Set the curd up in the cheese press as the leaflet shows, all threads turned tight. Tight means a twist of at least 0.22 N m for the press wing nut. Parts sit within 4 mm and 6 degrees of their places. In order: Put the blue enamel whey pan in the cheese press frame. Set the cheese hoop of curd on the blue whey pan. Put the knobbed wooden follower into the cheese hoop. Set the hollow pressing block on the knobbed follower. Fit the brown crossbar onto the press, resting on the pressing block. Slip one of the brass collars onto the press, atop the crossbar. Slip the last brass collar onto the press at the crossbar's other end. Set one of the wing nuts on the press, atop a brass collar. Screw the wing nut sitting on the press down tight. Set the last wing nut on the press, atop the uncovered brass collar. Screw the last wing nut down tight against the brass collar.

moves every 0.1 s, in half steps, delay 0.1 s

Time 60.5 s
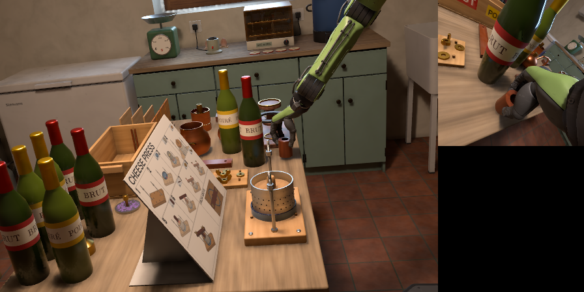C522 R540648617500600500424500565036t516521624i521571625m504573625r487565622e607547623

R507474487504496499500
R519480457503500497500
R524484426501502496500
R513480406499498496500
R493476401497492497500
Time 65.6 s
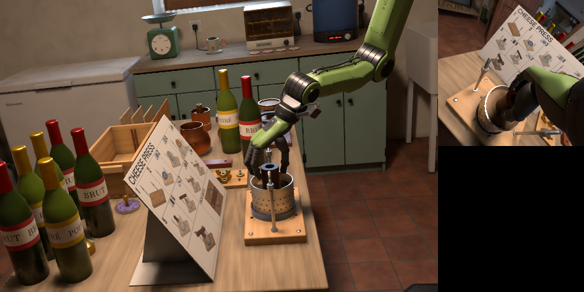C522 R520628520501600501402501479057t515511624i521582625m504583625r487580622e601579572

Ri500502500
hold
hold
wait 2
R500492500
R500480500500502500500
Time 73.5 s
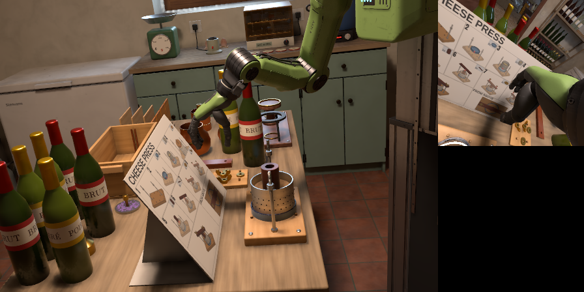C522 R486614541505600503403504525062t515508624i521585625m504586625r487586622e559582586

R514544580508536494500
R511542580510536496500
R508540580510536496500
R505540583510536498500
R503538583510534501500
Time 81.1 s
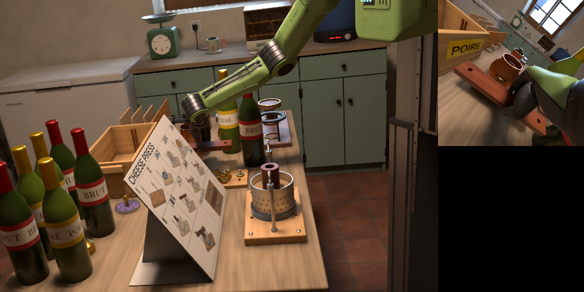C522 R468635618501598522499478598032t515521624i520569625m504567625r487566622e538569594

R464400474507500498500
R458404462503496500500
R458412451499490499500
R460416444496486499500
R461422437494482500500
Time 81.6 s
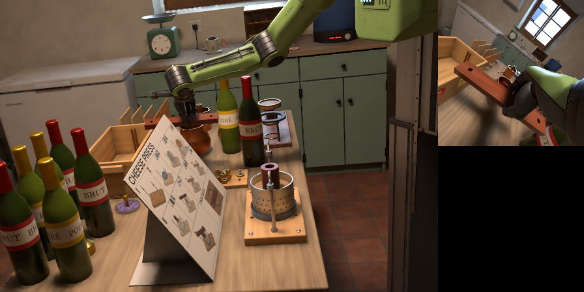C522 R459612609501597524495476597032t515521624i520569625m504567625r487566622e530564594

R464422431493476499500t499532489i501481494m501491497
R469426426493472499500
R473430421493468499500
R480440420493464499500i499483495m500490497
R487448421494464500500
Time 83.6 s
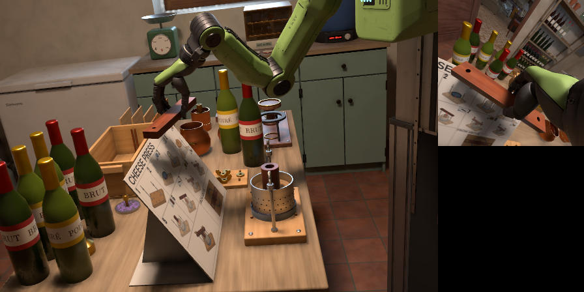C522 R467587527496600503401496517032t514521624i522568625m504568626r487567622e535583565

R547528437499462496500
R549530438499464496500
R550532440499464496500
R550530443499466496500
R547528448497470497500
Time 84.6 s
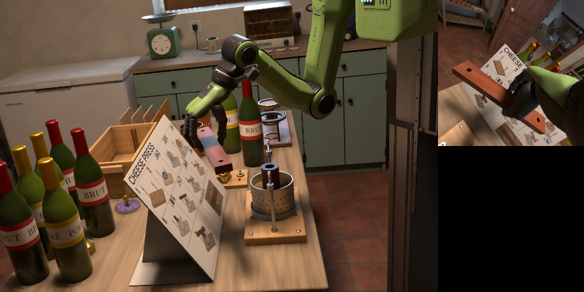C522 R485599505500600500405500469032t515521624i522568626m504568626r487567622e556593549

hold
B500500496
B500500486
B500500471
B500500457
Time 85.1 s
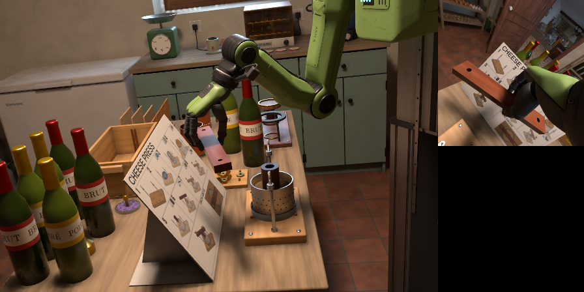C522 R485599509500600500404500474032t515521624i522568626m504568626r487567622e557593551

R500498503 B500500445
B501500437
B501500432
R500500500 B501500429
B501500429
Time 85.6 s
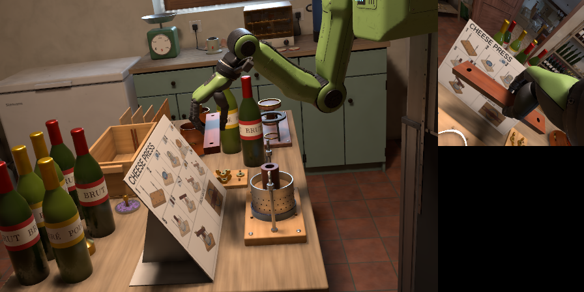C522 R488599543500600500400500500032t515521624i522568626m504568626r487567622e567593562

B501500434
B501500442
B501500453
B501500465
B501500480
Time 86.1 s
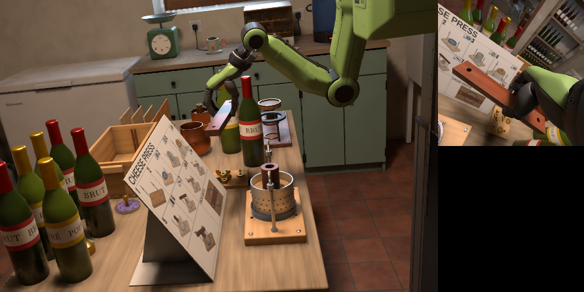C522 R495599564500600500402500519032t515521624i522568626m504568626r487567622e578593569

R500498497 B498500494
B490500501
R500498497i498482494m500490496 B477500503
B464500506
B453499509
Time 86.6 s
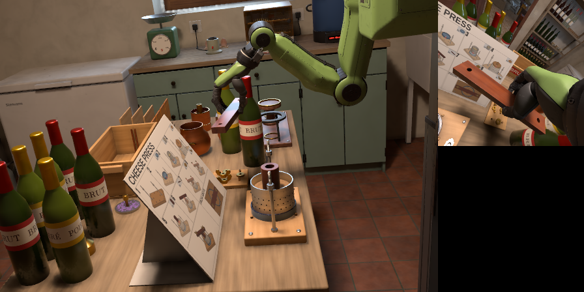C522 R507599566501600500402501520032t516521624i520569625m503567625r487566622e588593570

B445499509
B440499507
B439499506
B443498505
Rt501532489 B448498505
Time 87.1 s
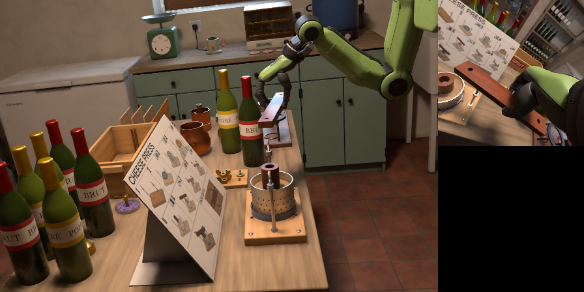C522 R536599565500600500402500519032t516521624i520569625m503567625r487566622e619593569

B457498502
B468499500
B482499499
R494502500 B494499502
B500499512
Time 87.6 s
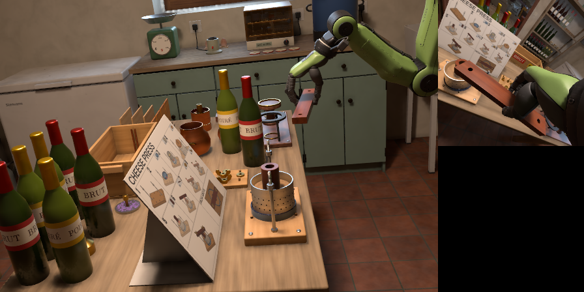C522 R551598564500600500402500518032t516521624i520569625m503567625r487566622e633593569

B501499527
B501499543
R503498497 B500499555
B499499563
R499498499500498500500 B500499568
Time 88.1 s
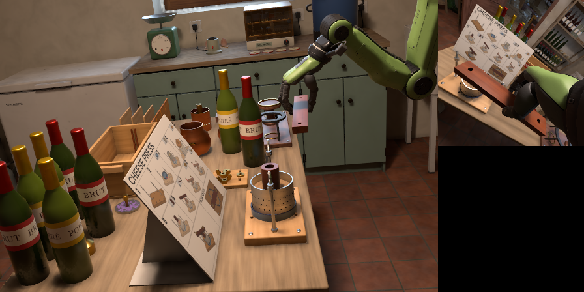C522 R544599544500600500400500501032t516521624i520569625m503567625r487566622e624593563

R499498499t500532490 B500499567
B500499560
B500499550
B500499536
R501500501 B500499521
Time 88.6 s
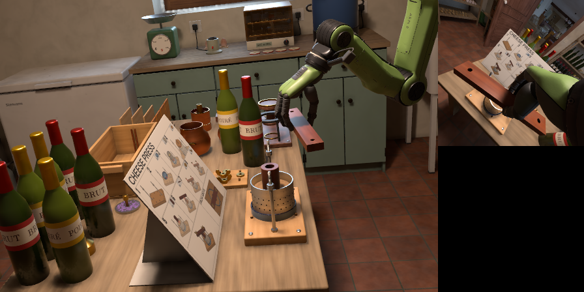C522 R540599517500600500402500479032t515521624i520568625m503567625r487566622e615593554

hold
R500500503
hold
hold
R501498499
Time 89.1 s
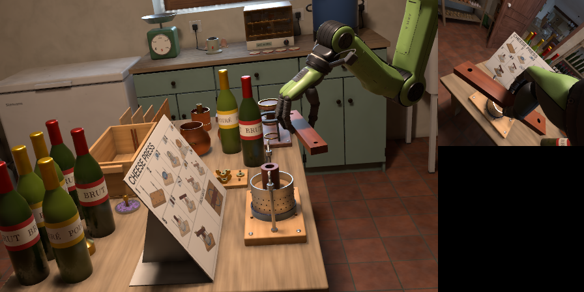C522 R540599517500600500402500478032t515521624i520568625m503567625r487566622e615593554

hold
hold
R480504506500506500500 B500500500
R459510513500510503500
R438516521500516503500
R427518527499518504500
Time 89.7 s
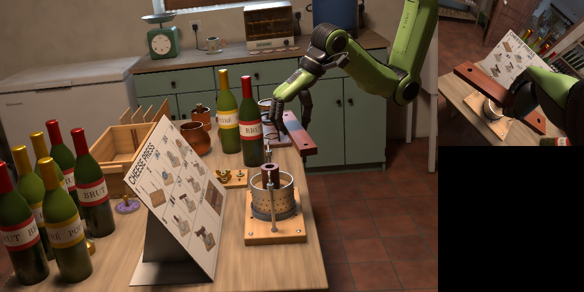C522 R533601519499600501401499486032t515521624i520568625m503567625r487566622e610592556

R431520528500516506500
R445522525500512506500
R468526516500508503500
R485526507500504500500
R496516501
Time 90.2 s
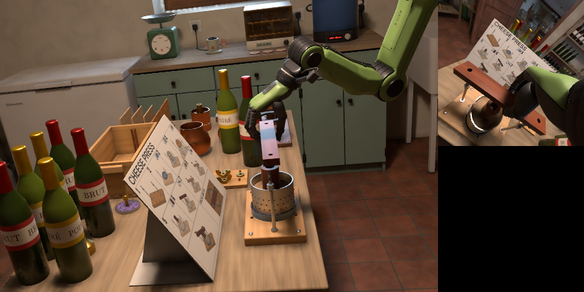C522 R520608525497600500400497495032t515521624i520568625m503567625r487566622e604590560

R500504500
hold
hold
hold
R501506501499504499500
R500512503t499532490
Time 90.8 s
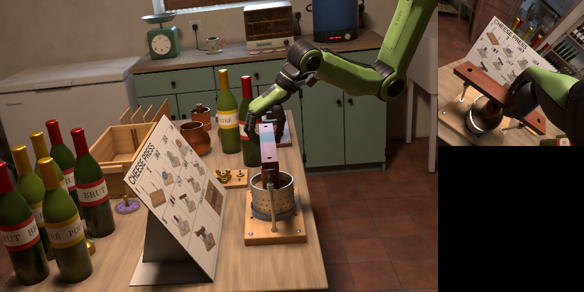C522 R520609525498600500400498497032t515521624i520568625m503567625r487566622e605590560

R500514503499504499500
R500512500499502499500
R501508499
hold
hold
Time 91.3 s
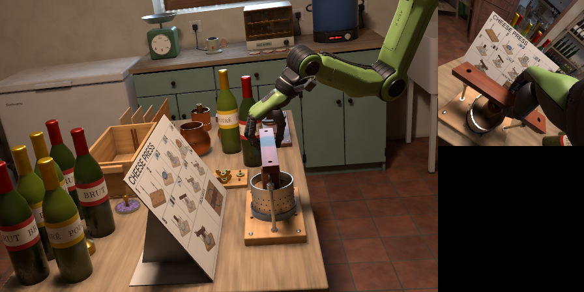C522 R520612525498600499400498498032t514521624i521568625m503567625r487567622e606590561

Rt502533490i500483495
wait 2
R500504500
R499510499
R499512499
R500510500499500501500
R501510499
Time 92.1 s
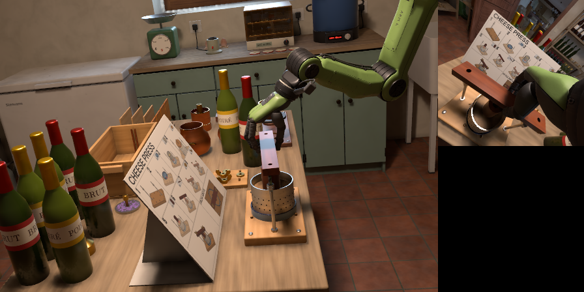C522 R520614525497600498400497498032t514521624i521568625m503567625r487567622e606590561

R500514500
R500516500
hold
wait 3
R500504500t503533489i500483495m501491497r500496499
R500496500500502497500
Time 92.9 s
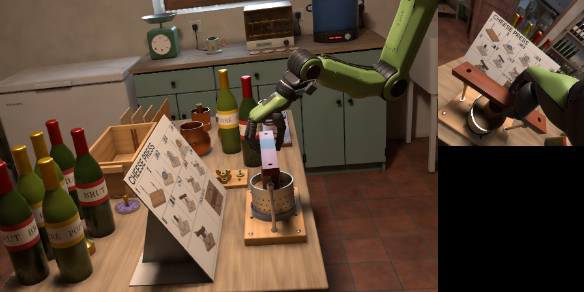C522 R520614525497600498400497498032t514521624i521568625m503567625r487567622e606590561

R500494500500504497500
R500492500499504499500
hold
R503496500
hold
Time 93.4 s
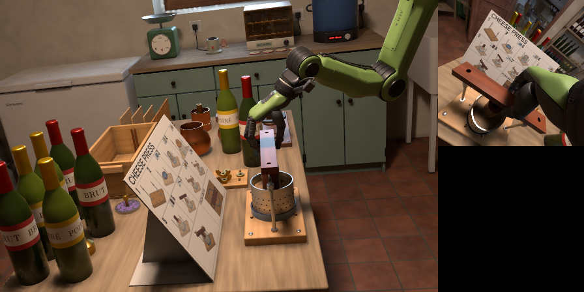C522 R520612525499600498400499500032t514521624i521568625m504567625r487567622e606590561

hold
hold
R500502500
R500504500499502501500
R500506500
R501508499
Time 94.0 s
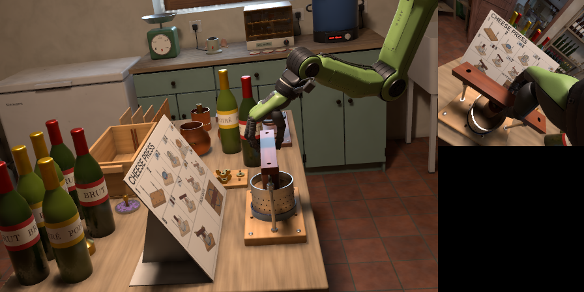C522 R520613525498600497400498501032t514521624i521568625m504567625r487567622e606590561

R501510499500500500500
R501510499
R500506500t504533489
R500502500500500500500
hold
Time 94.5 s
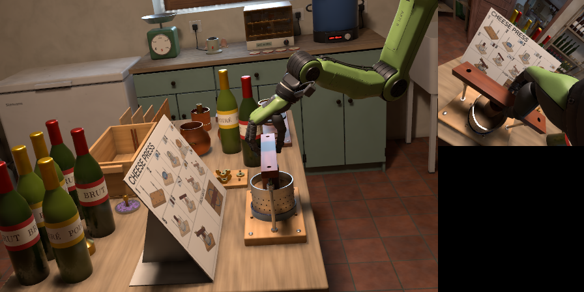C522 R520615525498600497400498501032t515521624i522568625m504567625r487567622e607590561

hold
hold
R501514499
R501528499
R500530500499500501500
R500524500499500501500
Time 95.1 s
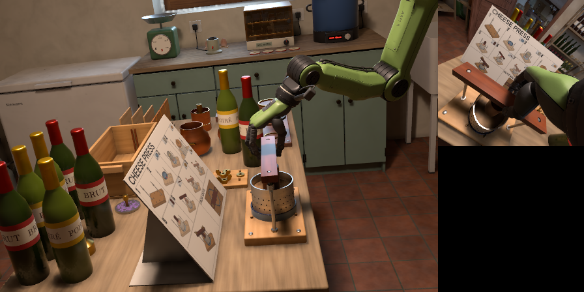C522 R520620525498600496400498500032t515521624i522568625m504567625r487567622e609591561

hold
R501502499500500500500
hold
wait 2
Rt501517497i500491498m500495499r500498500
Rt501500500i500499500m500499500r500499500
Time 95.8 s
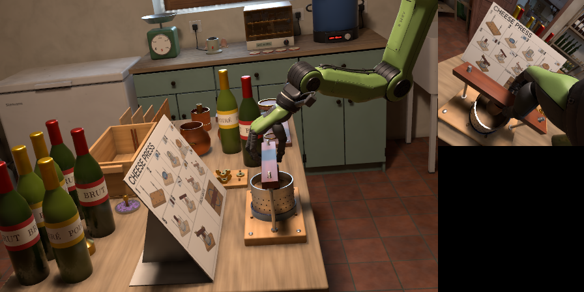C522 R520622525498600496400498500032t515521624i522569626m504568625r487567622e609591561

Rt500499500i500502500m500501500r500502500
Rt500498500i500503500m500503500r500503500
Rt500498500i500504500m500504500r500504500
Rt500494500i500507500m500509500r500510500
Rt500494500i500509500m500510500r500511500
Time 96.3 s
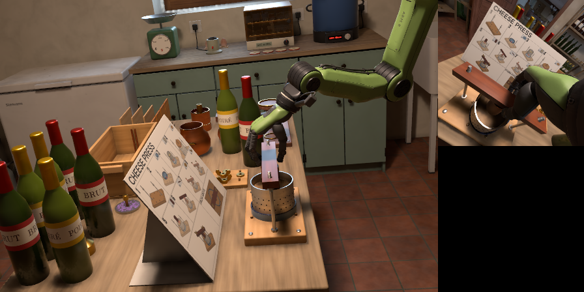C522 R520622525498600496400498500042t515516625i522574626m504573626r487572622e609591561

Rt500496500
Rt500499500i499503500
hold
Rt500501500
hold
R500492500
R500482500500502500500
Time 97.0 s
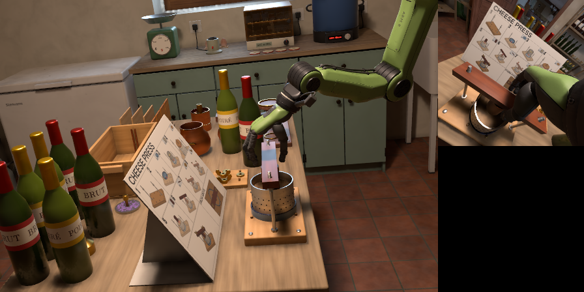C522 R520622525498600496400498500052t515513625i521580626m504580625r487580622e609591561

R500468500
R500454500500504500500
R500452500500504500500
R500462500500504500500
R500474500
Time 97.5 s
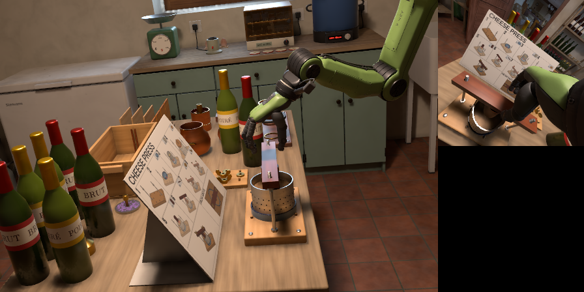C522 R520611525498600496400498503052t515513625i521580626m504580625r487580622e605590561

hold
R500498500
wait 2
Rt500499500i500501500m500499500
Rt500494501i499508501m500489495r501494498
Rt500485500i497517500m501473481r501477488
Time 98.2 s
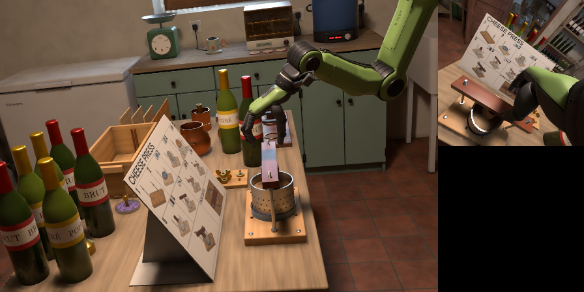C522 R520609525498600496400498504053t515511625i521583626m504577624r487579621e605589561

Rt500479499i495520499m502467462r502464468
Rt500481498i496516497m502478458r502468455
Ri497509498m501491471r502485459
hold
Rm500499496
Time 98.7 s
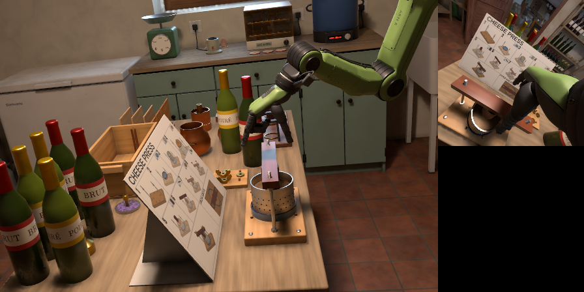C522 R520609525498600496400498504071t515488623i515605624m506544576r490540569e605589561

hold
Rr500500499
Rm500500499
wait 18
Rt500502501i500499501
Rt500514501i500491501
Rt500516501i500488501
Rt500511500i500487495
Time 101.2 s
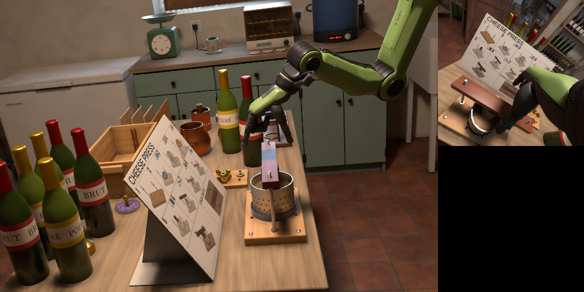C522 R520609525498600496400498504059t515496625i515597625m506544574r490540566e605589561

Rt500507496i500488490
Rt501510489i501487483
Rt500511483i501489487
Rt500509486i501492493
Rt500507492i500497498
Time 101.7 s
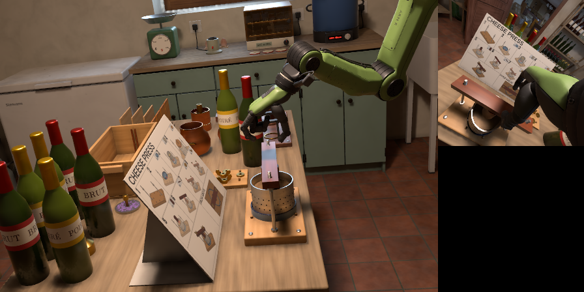C522 R520609525498600496400498504029t516515609i516575608m506544574r490540566e605589561

Rt500503498i500498500
Rt500502500
Rt500503499i500496499m500500499r500500499
Rt500502500i500499500m501500500r500499500
R489504509500504500500t500503499i500496499m500500499r500500499
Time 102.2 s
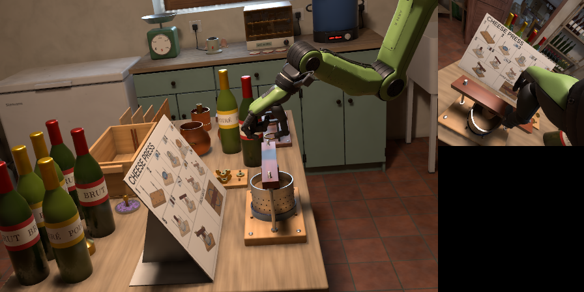C522 R520609525498600496400498504022t516521606i517571607m506544574r490540566e605589561

R471510524503510500500t501500500i500501500m500500501r500500501
R453516543503516500500
R439522557503520500500
R435526567501524501500
R437526573501524501500
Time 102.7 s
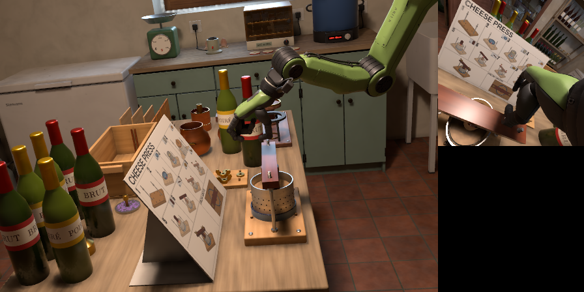C522 R507614538498600498402498520022t517521606i517572607m506544575r490540566e597585566

R446532576501524501500
R456540580501524501500
R470550582503522500500
R484556582503518497500
R496562579504516496500
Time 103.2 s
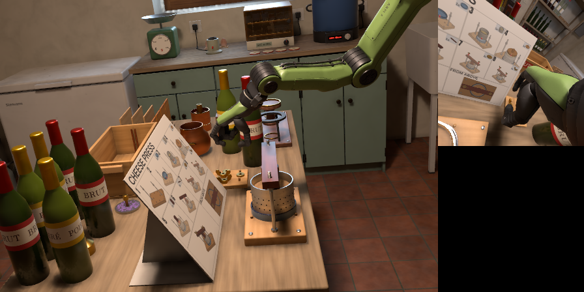C522 R497627559498600500408498539022t517521606i517572607m506544575r490540567e591581573

R503562578504516496500
R508562578503514497500
R512564576501514499500
R515562570501512499500
R514556561500508500500
